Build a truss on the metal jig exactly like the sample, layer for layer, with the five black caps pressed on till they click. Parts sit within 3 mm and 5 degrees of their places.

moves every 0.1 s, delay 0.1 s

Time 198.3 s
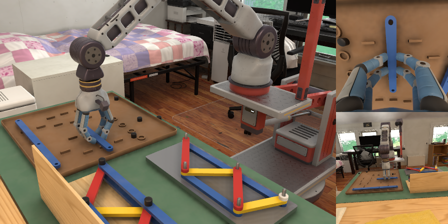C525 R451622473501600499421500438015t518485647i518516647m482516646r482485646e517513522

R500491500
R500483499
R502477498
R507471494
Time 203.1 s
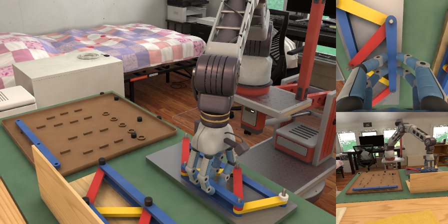C525 R529615407501600500422501438016t518484647i518516647m482517646r482484646e557516489

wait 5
Rt500511496i500483493m500488496r500511496
Rt500505498i500493497m500495498r500505498
Rt500499500i500500501m500501500r500499500
Ri500501500
Rt500499500
Ri500501500m500501500r500499500
Rt500498500i500502500m500502500r500498500
Rt500494500i500506500m500506500r500494500
Rm500505500r500495500
Ri500503499m500503500
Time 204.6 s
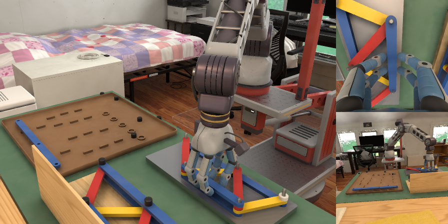C525 R529616407501600500422501438026t518479647i518521647m482521646r482480646e557516489

Rt500499500
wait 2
R500496500
R500491500
R500484500
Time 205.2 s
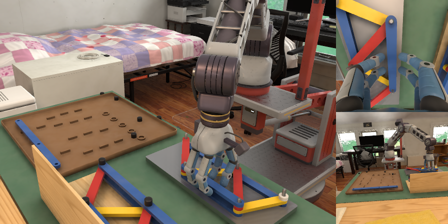C525 R529615407501600500422501438029t518477647i518522646m482523646r482477646e557516489

R498479501
R491477504
R482479508499500501500
R471483513
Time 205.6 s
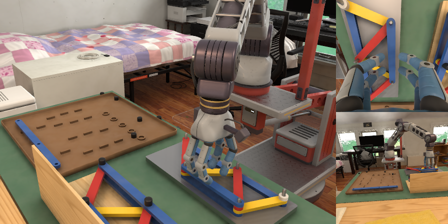C525 R528607408501600500422501437029t518477647i518522646m482523646r482477646e557513491

R463487518499500501500
R456491522499500501500
R453493523499500502500
R451497524499500502500
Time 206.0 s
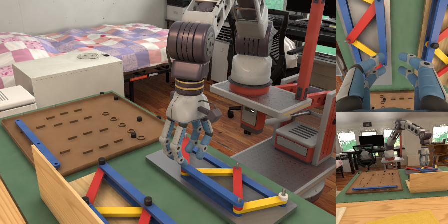C525 R513601415499600498422498437029t518477647i518522646m482523646r482477646e551508497

R452498524499500502500
R451499524499501502500
R451500523499500502500
R451500524499500502500
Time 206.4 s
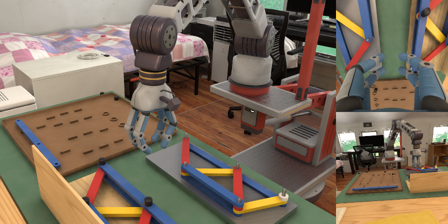C525 R493600425497600496422495438029t518477647i518522646m482523646r482477646e542507503

R451500524499500502500
R451500524499500502500
R451501524499500502500
R451500524498500502500
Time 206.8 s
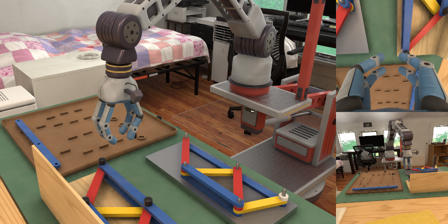C525 R470600437494600494422492438029t518477647i518522646m482523646r482477646e530511509

R451500524498501502500
R452500524499501502500
R452501523499500502500
R452500523499500502500
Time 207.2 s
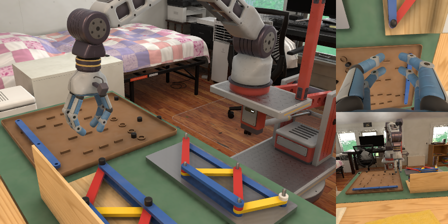C525 R451600446492599492422489439029t518477647i518522646m482523646r482477646e523514513

R451501524499500502500
R451503524499500502500
R451506524498500502500
R453510523499500502500
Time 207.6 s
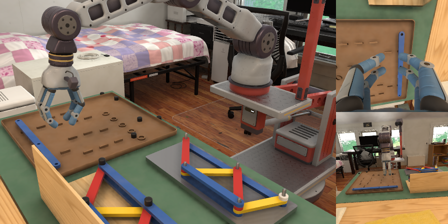C525 R431600456490599491422486439029t518477647i518522646m482523646r482477646e512524518

R456514522499500503500
R464520518
R473522514499500502500
R483525508
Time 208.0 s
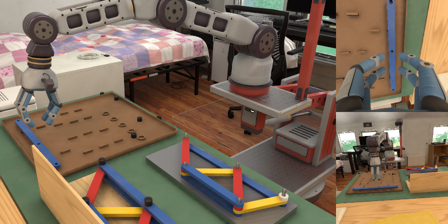C525 R413606465487599489423483439029t518477647i518522646m482523646r482477646e501540521

R492521503499501501500
R497517500
R499510500
hold
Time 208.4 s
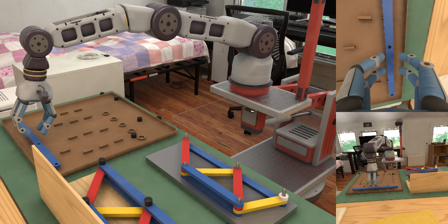C525 R408615467486598488423481440029t518477647i518522646m482523646r482477646e498548522

R500501500
hold
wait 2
R500501500
R500502501500499500500
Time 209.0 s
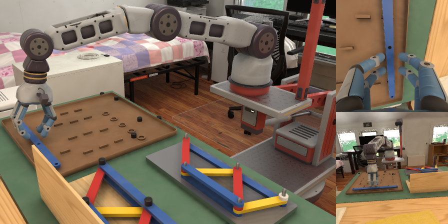C525 R408616467486598488423481440029t518477647i518522646m482523646r482477646e498548522

R500504501
R500505500
R500506500
R500506500
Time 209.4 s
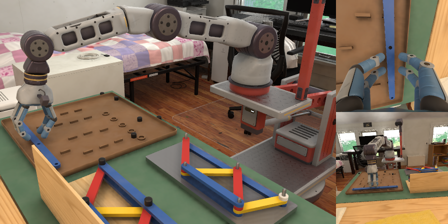C525 R408618467486598488423481439029t518477647i518522646m482523646r482477646e498548522

R500506500
R500506500
R500505500
R500506500
